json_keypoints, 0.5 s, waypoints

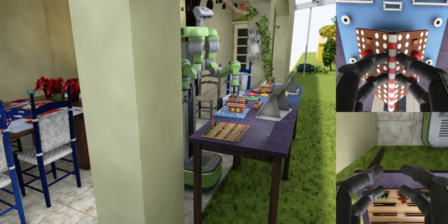R 145 -568 1014, 1 -1 -100, -1 100 -1, 25, tips 18 -20 147, 18 21 147, -18 20 147, -18 -20 146. L 380 -60 963, 1 0 -100, -1 100 0, 10, tips 19 13 147, 18 -13 147, -18 -13 147, -18 13 146. Base. Camera 890 -2220 1447, -46 84 -27, 88 47 -4
{"right": {"points": [143.7, -567.4, 1133.6, 144.8, -590.6, 1013.8, 144.4, -545.8, 1013.5], "thumb": [18.2, -20.2, 146.7], "index": [18.4, 20.7, 146.8], "middle": [-18.4, 20.0, 146.6], "ring": [-18.4, -20.0, 146.4]}, "left": {"points": [378.1, -60.1, 1082.8, 379.8, -44.8, 962.8, 380.0, -74.7, 962.7], "thumb": [18.8, 13.0, 146.5], "index": [18.4, -12.9, 146.9], "middle": [-18.4, -12.7, 146.6], "ring": [-18.4, 13.3, 146.5]}, "base": [0.0, 0.0, 0.000]}

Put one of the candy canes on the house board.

{"right": {"points": [143.7, -567.4, 1133.6, 144.8, -590.3, 1013.7, 144.3, -546.1, 1013.4], "thumb": [18.2, -19.8, 146.1], "index": [18.4, 20.6, 147.1], "middle": [-18.4, 19.7, 146.7], "ring": [-18.4, -20.3, 146.5]}, "left": {"points": [378.7, -60.2, 1110.3, 380.3, -38.9, 990.3, 380.6, -80.7, 990.2], "thumb": [18.8, 18.4, 146.5], "index": [18.4, -19.3, 146.9], "middle": [-18.4, -19.5, 146.5], "ring": [-18.4, 18.6, 146.5]}}
